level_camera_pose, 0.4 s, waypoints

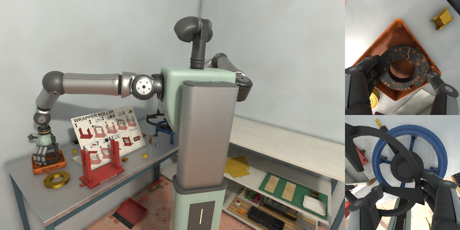R 27 492 1361, -15 99 -5, 92 16 36, 73, tips 0 -45 145, 23 41 147, 0 46 147, -23 42 147. L -659 615 932, 0 100 -1, 13 1 99, 103, tips 0 61 146, 23 -55 147, 0 -60 147, -23 -55 147. Base. Camera 655, 2 33 94, 100 -6 0
R507623590485599495592516536073t500500500i500500500m500500500r500500500 L335654483500600499513501599103t500500500i500500500m500500500r500500500 B500500500

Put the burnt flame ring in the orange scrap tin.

R507622590483598494592519536059t500533493i500478497m500477498r500478497 L336660483500600499514501599089t500464499i500520500m500524501r500520500
